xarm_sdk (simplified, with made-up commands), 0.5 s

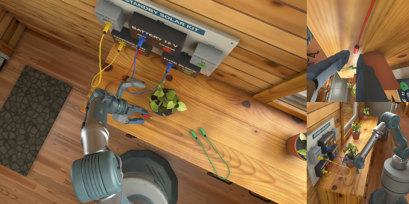R 270 370 47, 52 -43 -74, 78 59 20, 24. Base. Camera 254 255 1154, 7 13 -99, 87 -49 0
arm.set_servo_cartesian([270.3, 370.1, 46.7, 164.6, 39.7, 117.3])
arm.set_gripper_position(222)
base.move(0.0, 0.0, 0.0)

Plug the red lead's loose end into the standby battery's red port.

arm.set_servo_cartesian([277.3, 369.9, 18.6, 164.0, 38.2, 118.6])
base.move(0.1, 0.0, 0.0)
